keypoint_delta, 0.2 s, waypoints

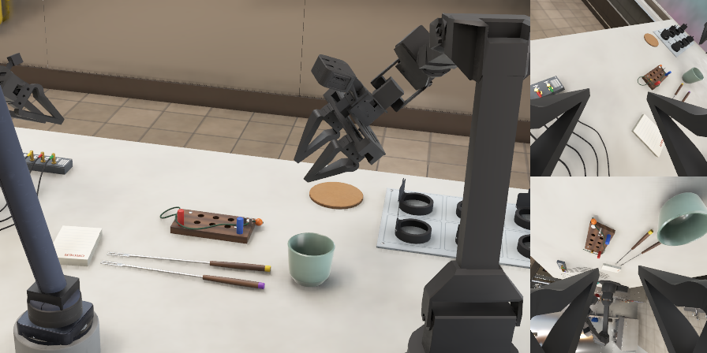R 79 540 1135, -71 70 -7, 27 18 -95, 45. L -313 533 1249, 72 64 25, 55 -32 -77, 66. Camera 680, 2 44 90, 100 -4 0

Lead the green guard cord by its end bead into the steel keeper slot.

done
